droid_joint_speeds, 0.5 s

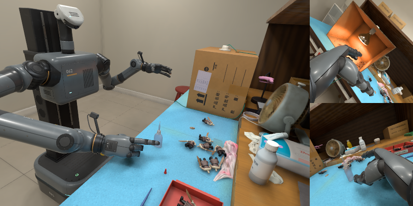R joints 45 85 -56 100 -127 -7 -87, 639 -191 41, 39 82 -42, 91 -26 32, 33, tips 22 27 124, 30 113 120, 6 40 64, -13 37 59. L joints -26 35 46 138 -112 44 -99, 452 339 182, 77 -64 -9, -64 -77 3, 96, tips 17 13 122, 29 -106 123, 6 -107 125, -18 -107 121. Torso joints 345. Camera 874 -622 414, -39 83 -40, 89 45 8

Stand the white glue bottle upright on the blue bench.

[0.38, 0.50, -0.34, 0.24, -0.25, -0.14, 0.56, 0.66, 0.000, 0.000, 0.000, 0.000, 0.000, 0.000, 0.000, 0.000, 0.000, 0.000, 0.000, 0.000, 0.00, 0.00, 0.00, 0.00, 0.00, 0.00, 0.00, 0.00, 0.000, 0.000, 0.000, 0.000, 0.000, 0.000, 0.000, 0.000, 0.000, 0.000, 0.000, 0.000, 0.000]
